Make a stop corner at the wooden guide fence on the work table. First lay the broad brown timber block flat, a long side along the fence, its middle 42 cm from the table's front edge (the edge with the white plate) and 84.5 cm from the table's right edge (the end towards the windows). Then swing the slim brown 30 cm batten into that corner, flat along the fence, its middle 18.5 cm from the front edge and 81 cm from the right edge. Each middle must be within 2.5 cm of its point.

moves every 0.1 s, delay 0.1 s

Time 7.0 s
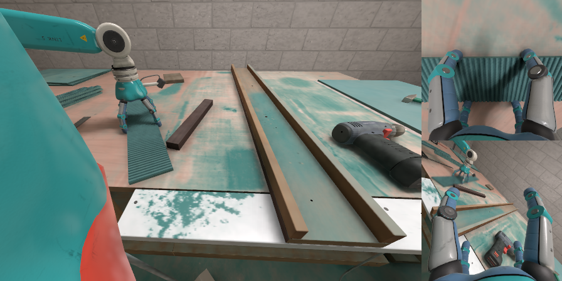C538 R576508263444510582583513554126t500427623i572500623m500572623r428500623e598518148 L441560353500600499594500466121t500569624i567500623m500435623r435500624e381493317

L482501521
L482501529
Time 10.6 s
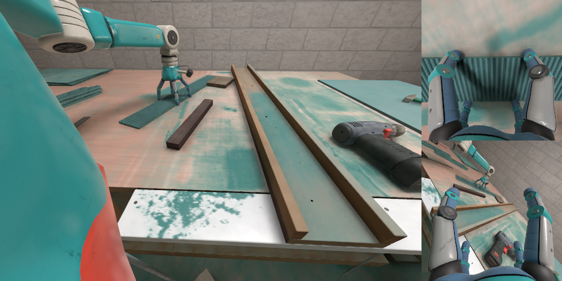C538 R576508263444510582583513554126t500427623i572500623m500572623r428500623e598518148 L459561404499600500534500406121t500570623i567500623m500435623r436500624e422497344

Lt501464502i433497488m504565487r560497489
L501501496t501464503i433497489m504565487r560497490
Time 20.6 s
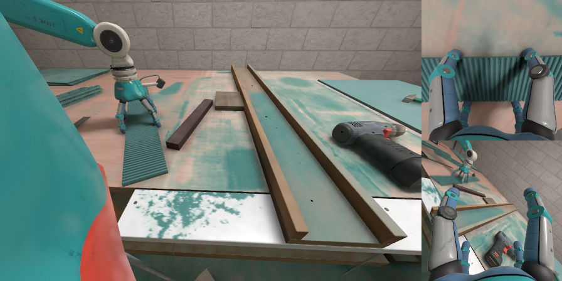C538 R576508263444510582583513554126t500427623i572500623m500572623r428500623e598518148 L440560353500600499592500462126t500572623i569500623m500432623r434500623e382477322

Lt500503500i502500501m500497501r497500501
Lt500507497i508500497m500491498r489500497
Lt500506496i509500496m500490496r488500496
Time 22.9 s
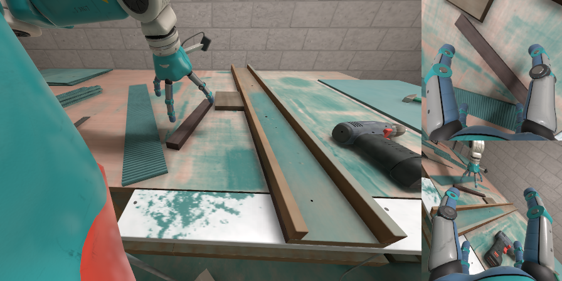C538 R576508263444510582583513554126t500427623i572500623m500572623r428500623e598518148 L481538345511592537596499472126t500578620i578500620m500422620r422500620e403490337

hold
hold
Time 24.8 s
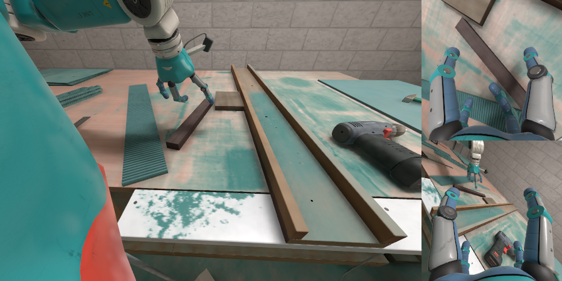C538 R576508263444510582583513554126t500427623i572500623m500572623r428500623e598518148 L482540346513591540596499471120t500573623i572500623m500439623r500500614e404493337

L504531505510500497500r513500485
L503528504507500498500r509500487
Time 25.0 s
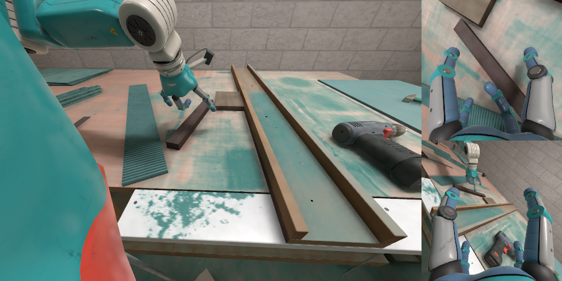C538 R576508263444510582583513554126t500427623i572500623m500572623r428500623e598518148 L483545347514588545596499471121t500573623i572500623m500439623r507500608e405498336

L502523503r506500489
L501517502501500499500t500501500r503500491
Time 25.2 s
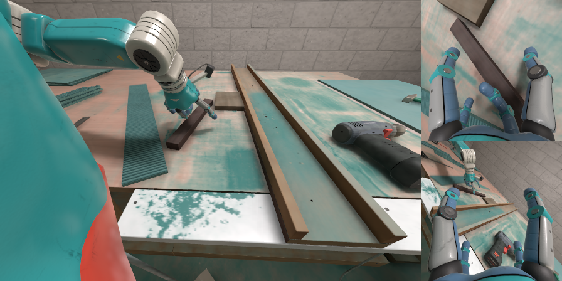C538 R576508263444510582583513554126t500427623i572500623m500572623r428500623e598518148 L484553348516584552596500471121t500573623i572500623m500439623r516500597e405503334

L500512501r501500492
Lr500500493
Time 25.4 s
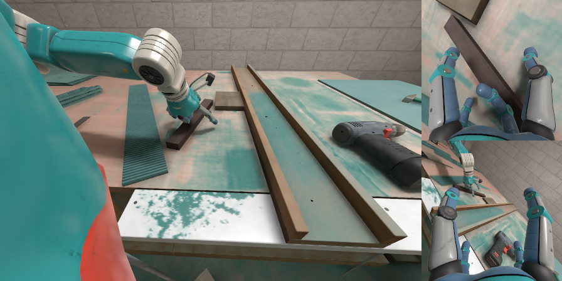C538 R576508263444510582583513554126t500427623i572500623m500572623r428500623e598518148 L484558349516584552596499471121t500573623i572500623m500439623r518500591e405505332

L500500500r500500493
Lr499500494
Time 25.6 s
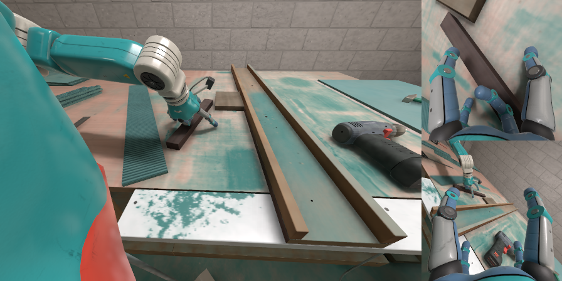C538 R576508263444510582583513554126t500427623i572500623m500572623r428500623e598518148 L484559349516584552596499471122t500574623i572500623m500439623r518500586e405506332

Lr499500494
Lt500495500m500510500r498500496
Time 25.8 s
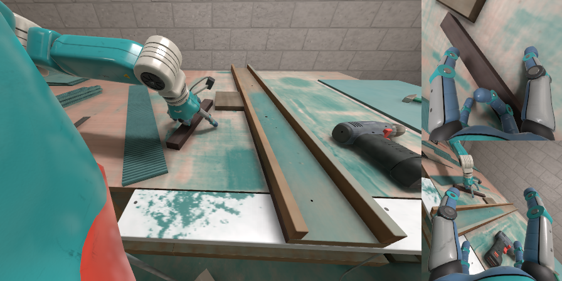C538 R576508263444510582583513554126t500427623i572500623m500572623r428500623e598518148 L484559349516584552596499471122t500574623i572500623m500439623r518500582e405506332

Lt500484503m500521501r499500501
Lt500461505m500515503r500500503
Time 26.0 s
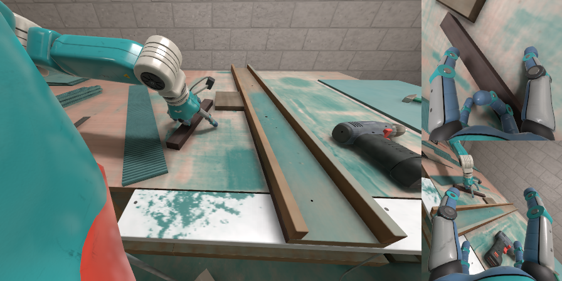C538 R576508263444510582583513554126t500427623i572500623m500572623r428500623e598518148 L484559349517584552596499471118t500573623i572500623m500441623r517500579e405506332

Lt500460501m500510503r500500501
Lt500464496m500510503r500500499
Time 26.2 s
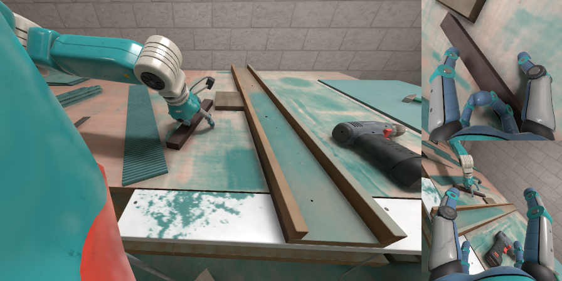C538 R576508263444510582583513554126t500427623i572500623m500572623r428500623e598518148 L484559349517584552596499471089t500556627i572500623m500454624r517500580e405506332

Lm500512501r499500497
Lm500514500r499500497
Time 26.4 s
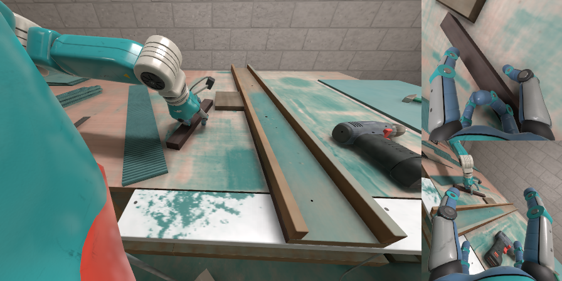C538 R576508263444510582583513554126t500427623i572500623m500572623r428500623e598518148 L484559349517584552596499471058t500529626i572500623m500457626r517500580e405506332

Lm500514500
Lt500497499m500514499
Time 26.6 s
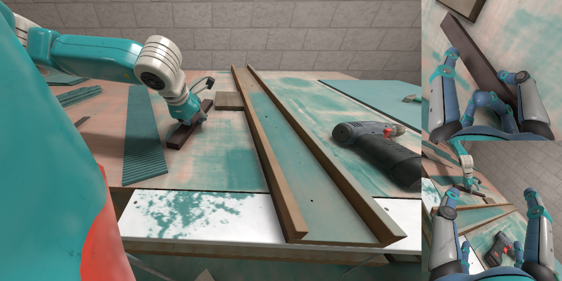C538 R576508263444510582583513554126t500427623i572500623m500572623r428500623e598518148 L484559349517584552596499471043t500521623i572500623m500465627r517500578e405506332

Lt500496499m500514498r500500502
Lt500495499m500515497r501500505
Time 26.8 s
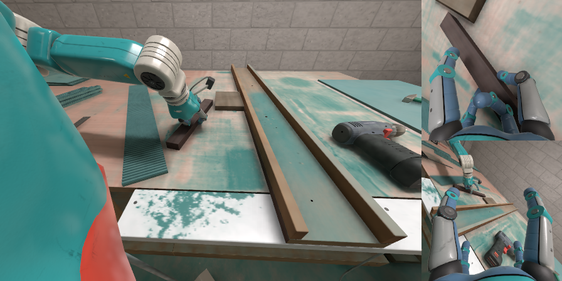C538 R576508263444510582583513554126t500427623i572500623m500572623r428500623e598518148 L484559349517584552596499471037t500521623i572500623m500471627r517500577e405506332

Lt500494499m500516496r501500507
Lr500500506
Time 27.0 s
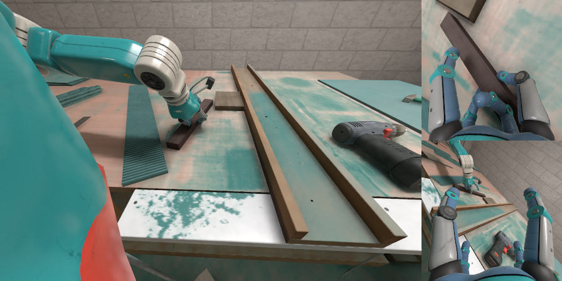C538 R576508263444510582583513554126t500427623i572500623m500572623r428500623e598518148 L484559349516584552596499471032t500521624i572500623m500475627r517500578e405506332

L500497500t500492497
L501486499
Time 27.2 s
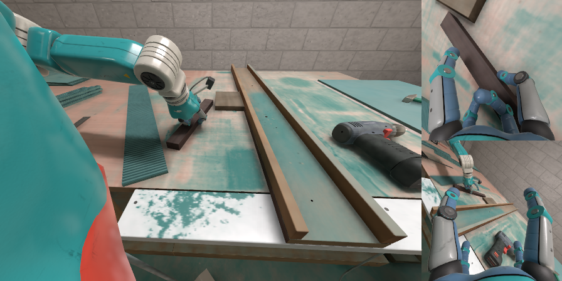C538 R576508263444510582583513554126t500427623i572500623m500572623r428500623e598518148 L484559349516584552596499471031t500521624i572500623m500476627r518500583e405506332

L503473497
L506467491501499500500
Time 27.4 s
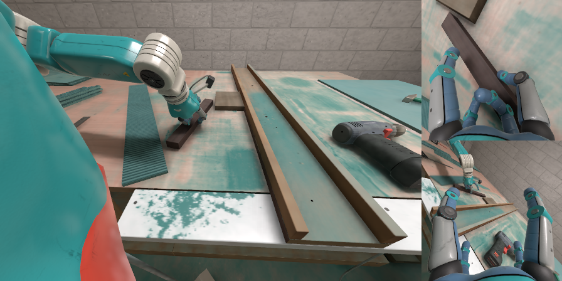C538 R576508263444510582583513554126t500427623i572500623m500572623r428500623e598518148 L485557349516584552596499471031t500521624i572500623m500476627r517500584e405505333

L509468485500497500500
L514478475500495500500e531512509
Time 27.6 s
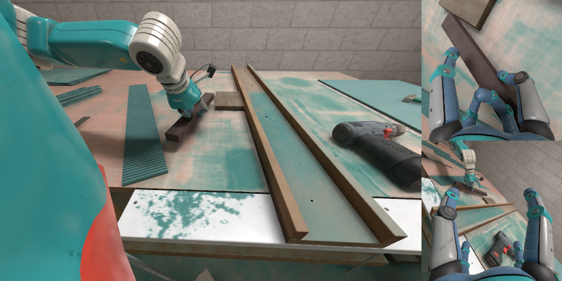C538 R576508263444510582583513554126t500427623i572500623m500572623r428500623e598518148 L486550347516583553596499472031t500521624i572500623m500476628r517500584e407503335

L519489467500493500500e545515512
L525496466500491500500e556515512
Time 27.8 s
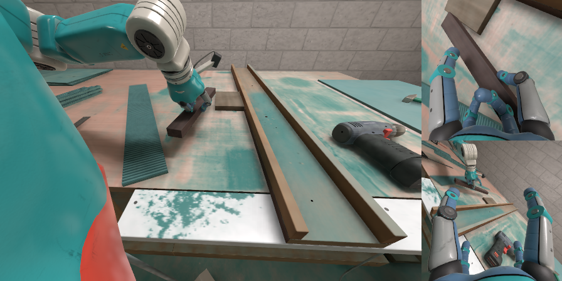C538 R576508263444510582583513554126t500427623i572500623m500572623r428500623e598518148 L489545342514584553597499475031t500521624i572500623m500476628r517500584e413505336

L529499469500490500500e564503515
L532500477500491500500e565485518
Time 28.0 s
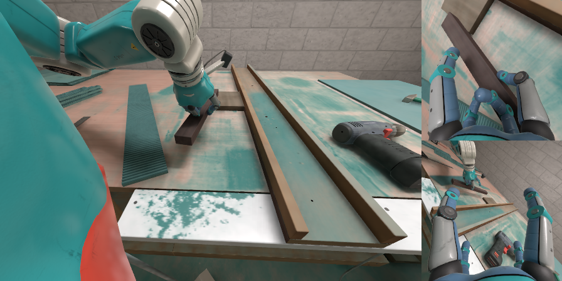C538 R576508263444510582583513554126t500427623i572500623m500572623r428500623e598518148 L492544336512584553598499480031t500521624i572500623m500476628r517500584e425509339

L532499486500492500500e559476516
L528499492500492499500e547480509
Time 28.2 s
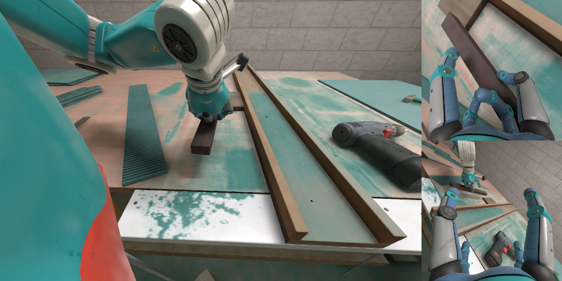C538 R576508263444510582583513554126t500427623i572500623m500572623r428500623e598518148 L501545329507584554599499488031t500521624i572500623m500476628r517500584e439506343

L522499494500494499500e535487503
L513498496500497500500e519494501
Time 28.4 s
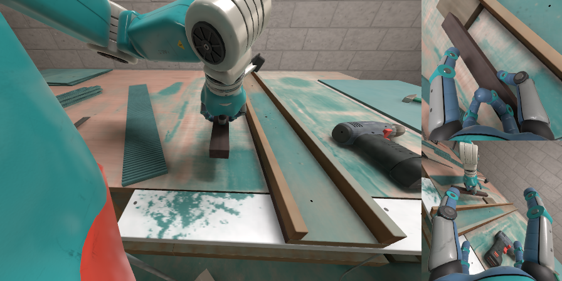C538 R576508263444510582583513554126t500427623i572500623m500572623r428500623e598518148 L507545328504583555600499494031t500521624i572500623m500476628r517500584e450502345

Le507498500
hold
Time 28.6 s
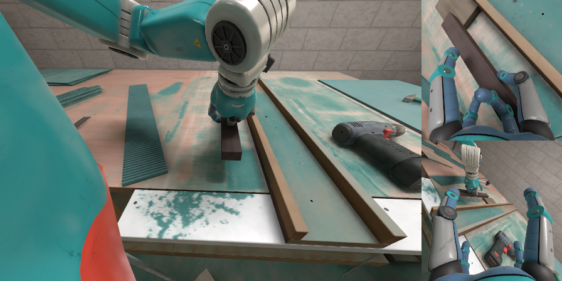C538 R576508263444510582583513554126t500427623i572500623m500572623r428500623e598518148 L510545327502583555600499497031t500521624i572500623m500476628r517500584e455500345

hold
hold
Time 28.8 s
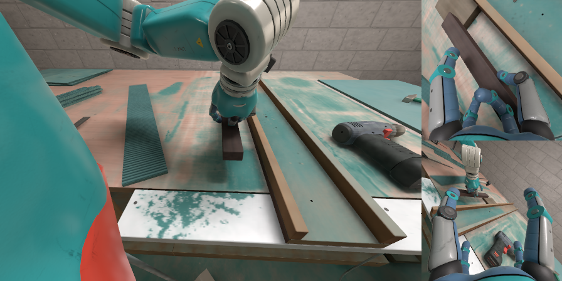C538 R576508263444510582583513554126t500427623i572500623m500572623r428500623e598518148 L511545327502583555600499497031t500521624i572500623m500476628r517500584e455500345

L503511503e501495502
L506522507e504490504
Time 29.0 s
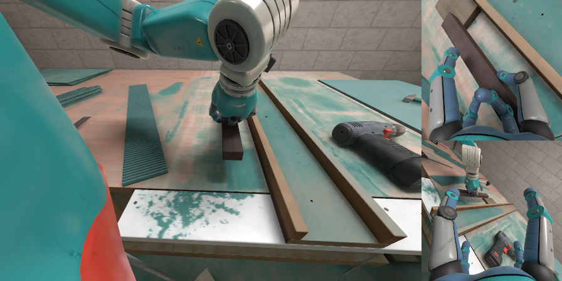C538 R576508263444510582583513554126t500427623i572500623m500572623r428500623e598518148 L511545327502583555600499497031t500521624i572500623m500476628r517500584e455500345

L507524509e505490504
L506521509e504492503
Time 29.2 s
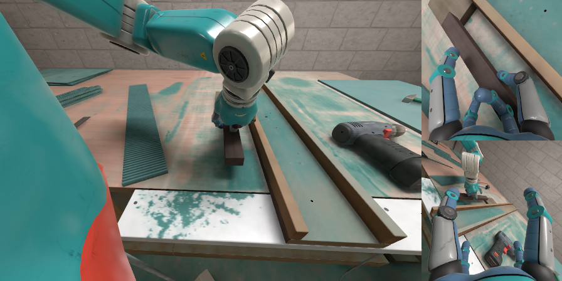C538 R576508263444510582583513554126t500427623i572500623m500572623r428500623e598518148 L512552329502583555600499497031t500521624i572500623m500476628r517500584e456498346

L503516508500500499500e502494502
L500511506e500496501
